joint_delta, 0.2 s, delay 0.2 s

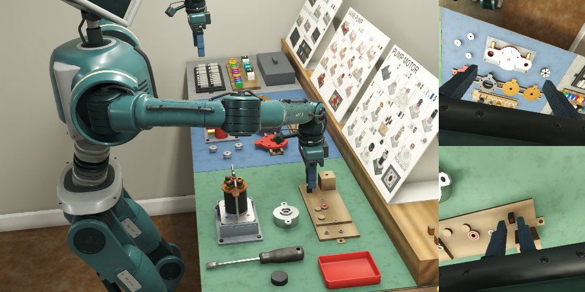R joints 91 26 -112 73 97 -70 51, 549 -163 43, 0 0 -100, 10 100 0, 19. L joints 0 116 18 120 -59 91 -146, 327 349 302, 0 0 -100, 0 100 0, 110. Torso joints 428. Base. Camera 153 -1460 845, 10 89 -45, 98 -15 -8

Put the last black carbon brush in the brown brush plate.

R483497504491489508503500 L500499499501498499501500 T501 B500500500
